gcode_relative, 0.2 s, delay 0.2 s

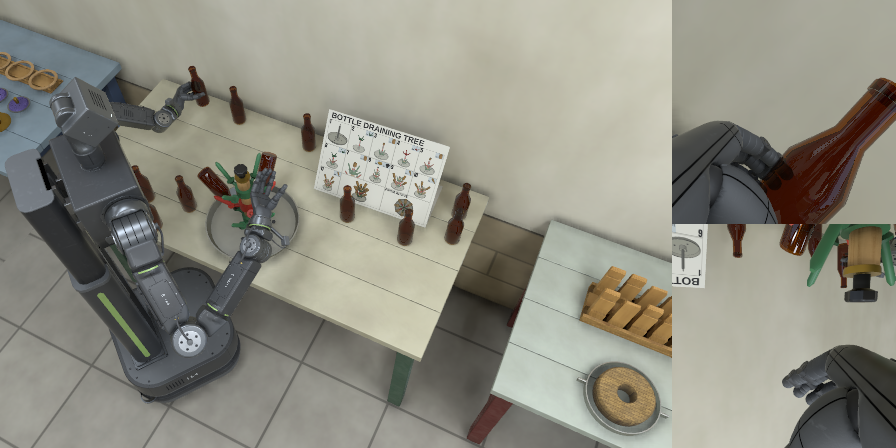R 474 -199 403, 73 26 62, -2 93 -37, 81, tips 12 -7 104, 17 86 105, 3 86 105, -10 86 102, -23 84 88. L 464 532 127, 99 -7 -7, -7 -100 0, 43, tips 14 -11 105, 18 -66 105, 4 -66 105, -10 -67 102, -23 -65 92. Base. Camera 157 -1165 1727, 25 48 -84, 88 -47 -1

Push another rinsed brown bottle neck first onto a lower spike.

T1 G91 G1 X0.0 Y0.0 Z0.0 A0.0 B0.0 C0.0 S80.6
T2 G91 G1 X-7.8 Y-1.1 Z4.5 A0.0 B0.0 C0.0 S28.1
T2 M100 (thumb) -0.4 -1.2 -1.0
T2 M100 (little) 1.2 -0.2 0.0
